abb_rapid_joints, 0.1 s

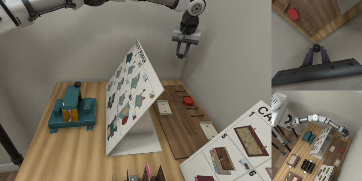R joints -19 109 120 48 72 77 107, 966 38 216, 20 23 -95, -75 66 1, 24. Torso joints 675. Base. Camera 460 -524 480, 37 74 -57, 91 -40 7
MoveAbsJ [-19.4,109.2,120.5,47.9,72.5,76.9,107.2], vmax, fine, tool0;
g_MoveTo 24.5;
Set_torso [675.1];
Set_base [0.0,0.0,0.0];

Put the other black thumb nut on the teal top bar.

MoveAbsJ [-20.3,112.0,116.0,47.2,73.5,82.2,108.5], vmax, fine, tool0;
g_MoveTo 14.5;
Set_base [0.0,-0.1,0.0];
